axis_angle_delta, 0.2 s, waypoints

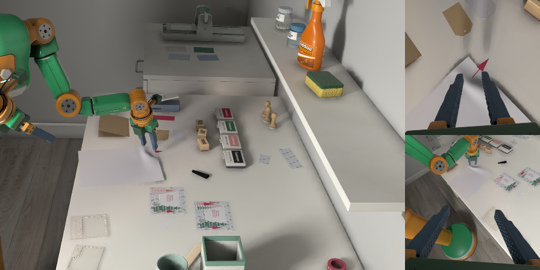R 351 -25 327, -22 72 -65, 97 7 -25, 80. L 231 471 37, -18 40 -90, 96 25 -8, 32. Camera 1362 -683 963, -54 69 -48, 76 64 6

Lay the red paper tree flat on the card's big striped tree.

right position: 0.0 0.0 0.0; rotation: 0.45 -0.83 -0.34 0.1
left position: 0.1 0.3 0.0; rotation: -0.28 -0.04 -0.96 14.6
